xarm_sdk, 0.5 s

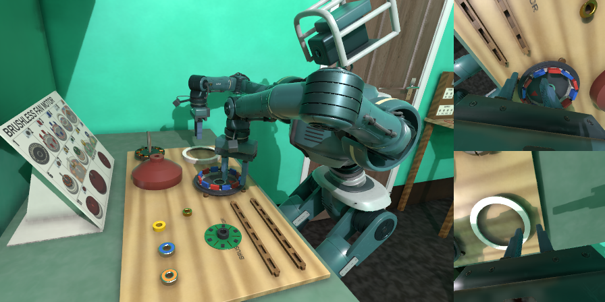R 387 -337 78, -1 1 -100, -1 -100 -1, 28. L 363 39 70, 0 -1 -100, 77 -64 0, 46. Base. Camera 611 671 431, -31 -87 -38, -95 31 5
right.set_servo_cartesian([387.1, -336.6, 77.8, -179.6, 0.3, -0.5])
right.set_gripper_position(220)
left.set_servo_cartesian([363.3, 39.3, 69.8, 179.8, 0.4, 50.0])
left.set_gripper_position(357)
base.move(0.0, 0.0, 0.0)

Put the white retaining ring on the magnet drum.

right.set_servo_cartesian([386.9, -328.7, 56.1, -179.6, 0.3, -0.5])
left.set_servo_cartesian([446.8, 137.3, 71.5, 180.4, -0.2, 33.8])
left.set_gripper_position(370)
base.move(-0.2, 0.0, 0.0)
